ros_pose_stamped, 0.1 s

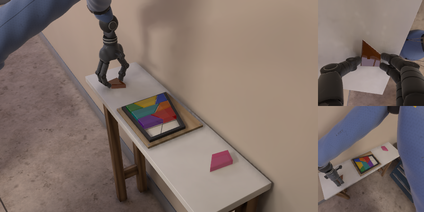R 663 -455 29, -3 1 -100, -86 51 3, 49, tips 0 -37 176, 15 35 177, -15 35 178. Base. Camera -515 -1110 820, 76 29 -58, 33 -94 -3
pose: {position: {x: 0.6628, y: -0.4550, z: 0.0285}, orientation: {x: 0.496, y: -0.868, z: -0.013, w: 0.009}}
gripper: {position: 0.0492}
thumb: {thumb_x: 0.0000, thumb_y: -0.0366, thumb_z: 0.1758}
index: {index_x: 0.0152, index_y: 0.0351, index_z: 0.1775}
middle: {middle_x: -0.0152, middle_y: 0.0351, middle_z: 0.1779}
base: {forward: 0.0000, left: 0.0000, turn_left: 0.000}

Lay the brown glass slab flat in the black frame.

pose: {position: {x: 0.6619, y: -0.4557, z: 0.0328}, orientation: {x: 0.496, y: -0.868, z: -0.013, w: 0.009}}
gripper: {position: 0.0343}
thumb: {thumb_x: 0.0000, thumb_y: -0.0106, thumb_z: 0.1678}
index: {index_x: 0.0152, index_y: 0.0157, index_z: 0.1719}
middle: {middle_x: -0.0152, middle_y: 0.0151, middle_z: 0.1728}
base: {forward: -0.0001, left: 0.0000, turn_left: 0.000}
